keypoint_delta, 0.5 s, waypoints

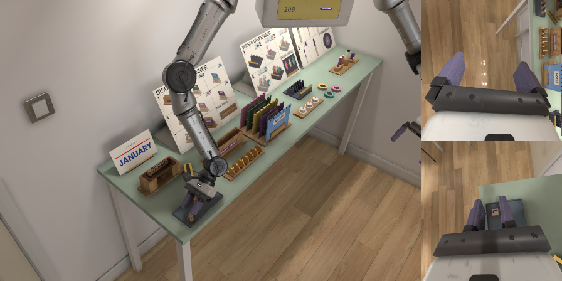R -70 954 740, -50 62 -60, -76 1 65, 29. L 630 725 798, -66 68 -32, -58 -19 79, 94. Camera 1024, 0 66 75, 100 0 0

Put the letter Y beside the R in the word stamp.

R500533501 L500500500
